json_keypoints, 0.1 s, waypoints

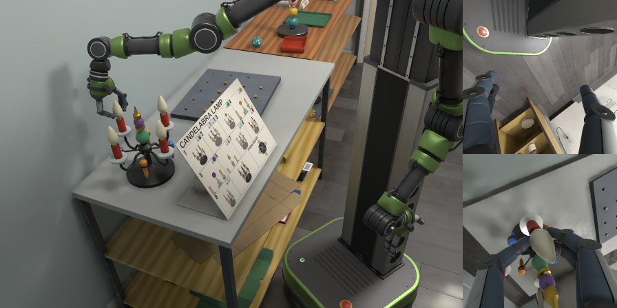R 655 -579 1014, -25 -7 -97, -93 -28 26, 27, tips 0 -22 144, 12 22 146, -12 21 146. L 20 222 665, -39 0 -92, -92 0 39, 126, tips 0 75 145, 12 -74 147, -12 -74 147. Base. Camera 943 753 1810, -38 -69 -62, -84 53 -7
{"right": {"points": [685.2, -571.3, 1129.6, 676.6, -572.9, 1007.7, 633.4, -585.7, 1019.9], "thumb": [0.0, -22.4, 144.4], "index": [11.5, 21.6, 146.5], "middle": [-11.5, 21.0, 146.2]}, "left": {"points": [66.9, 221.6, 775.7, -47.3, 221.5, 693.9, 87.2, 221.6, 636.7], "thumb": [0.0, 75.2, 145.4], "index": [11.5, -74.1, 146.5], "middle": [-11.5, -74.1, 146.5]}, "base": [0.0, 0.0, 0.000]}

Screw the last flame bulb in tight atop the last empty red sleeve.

{"right": {"points": [686.2, -589.5, 1130.3, 671.6, -585.1, 1010.2, 641.5, -576.3, 1018.5], "thumb": [0.0, -8.9, 139.6], "index": [11.5, 9.7, 142.6], "middle": [-11.5, 10.6, 142.8]}, "left": {"points": [66.1, 221.6, 776.1, -47.4, 221.2, 693.2, 87.6, 221.7, 637.3]}, "base": [-0.5, -0.4, 0.000]}
